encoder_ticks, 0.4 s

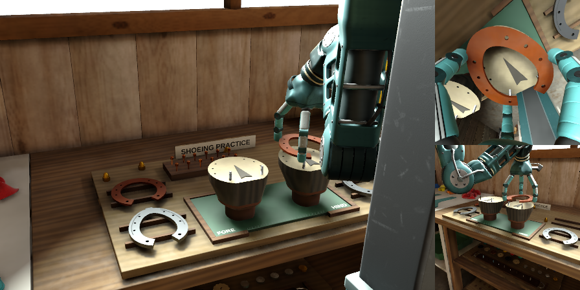R joints 31 0 129 32 -102 140, 367 -106 1037, 0 0 -100, -91 -40 0, 126, tips 0 -71 153, 62 36 154, -62 36 154. Torso joints 836. Base. Camera -417 442 1417, 85 -36 -38, -39 -92 0
2402,2050,3519,2416,889,3638,126,0,-71,153,62,36,154,-62,36,154,836,0,0,2048

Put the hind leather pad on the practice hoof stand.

2403,2038,3499,2413,915,3621,111,0,-56,155,40,23,156,-41,23,156,836,0,0,2048
